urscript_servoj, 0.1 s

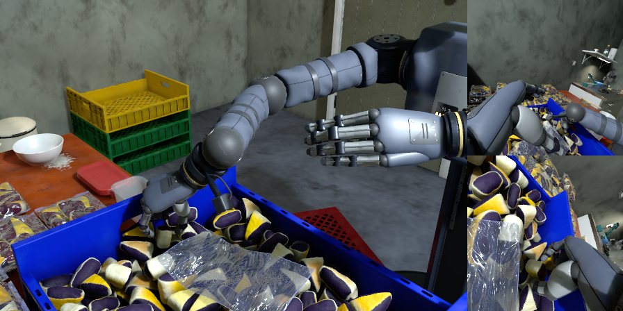R joints 80 23 -78 59 35 -89 55, 718 -270 819, -12 -32 -94, 89 -45 4, 20, tips 21 19 125, 21 74 126, 5 35 74, -9 33 67, -19 35 61. L joints 51 18 -16 106 -118 66 -135, 587 30 1073, 7 -88 -47, -92 13 -37, 96, tips 15 12 123, 21 -106 124, 4 -106 125, -13 -107 122, -28 -104 102. Torso joints 545. Camera 1107 398 1352, -58 -68 -44, -75 66 -1
servoj([1.3959, 0.3951, -1.3586, 1.0272, 0.6036, -1.5458, 0.9639]) # right
rq_move(202) # right
set_thumb([0.021, 0.019, 0.125]) # right
set_index([0.021, 0.074, 0.126]) # right
set_middle([0.005, 0.035, 0.074]) # right
set_ring([-0.009, 0.033, 0.067]) # right
set_little([-0.019, 0.035, 0.061]) # right
servoj([0.8973, 0.3091, -0.2773, 1.8415, -2.0581, 1.1580, -2.3492]) # left
rq_move(0) # left
set_thumb([0.015, 0.012, 0.123]) # left
set_index([0.021, -0.106, 0.124]) # left
set_middle([0.004, -0.106, 0.125]) # left
set_ring([-0.013, -0.107, 0.122]) # left
set_little([-0.028, -0.104, 0.102]) # left
set_torso([0.545])

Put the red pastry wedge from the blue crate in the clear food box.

servoj([1.3964, 0.3955, -1.3585, 1.0287, 0.6038, -1.5473, 0.9643]) # right
rq_move(235) # right
set_thumb([0.021, 0.028, 0.125]) # right
set_index([0.021, 0.065, 0.126]) # right
set_middle([0.005, 0.035, 0.075]) # right
set_little([-0.019, 0.035, 0.060]) # right
servoj([0.8980, 0.3092, -0.2772, 1.8419, -2.0580, 1.1586, -2.3483]) # left
